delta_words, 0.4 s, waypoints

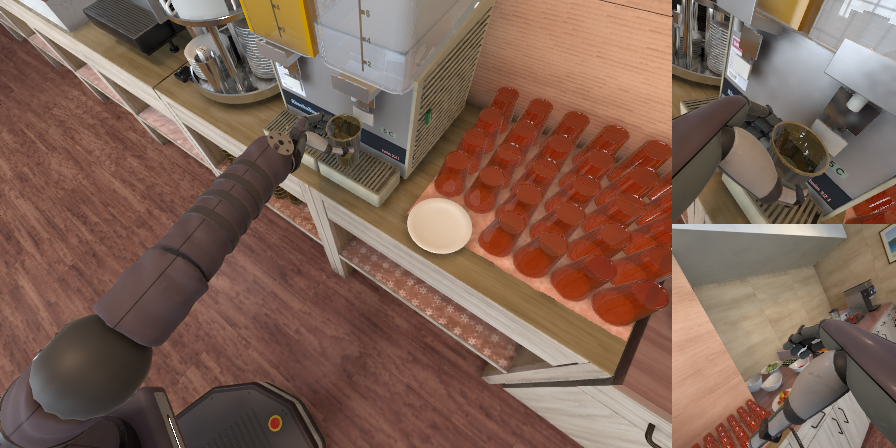R 4 198 -278, 44 28 85, 87 -37 -33, 114, tips 15 -24 137, 21 109 141, 4 109 141, -13 110 136, -28 111 118. L -49 554 513, 81 52 29, 34 0 -94, 64, tips 15 -2 140, 21 -83 141, 4 -80 140, -12 -77 136, -27 -78 121. Camera 735, -11 88 46, 99 12 0

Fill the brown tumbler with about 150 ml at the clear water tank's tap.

R tipaway 0 L right 11 down 1 away 21 tipaway 0 close 15t501470497i500519497m500510498r500503499l500500500
